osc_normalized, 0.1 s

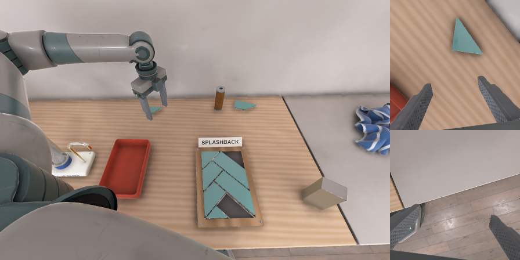R 446 -580 270, 0 0 -100, 0 -100 0, 128. L 512 376 74, 0 0 -100, 99 -16 0, 84. Base. Head 24 52. Camera 122 30 576, 56 25 -79, 41 -91 0

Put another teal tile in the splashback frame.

[0.001, 0.002, 0.001, 0.000, 0.000, 0.000, -1.00, 0.044, 0.090, -0.023, 0.005, 0.003, 0.145, -0.31, 0.000, 0.000, 0.000, 0.000, 0.000]
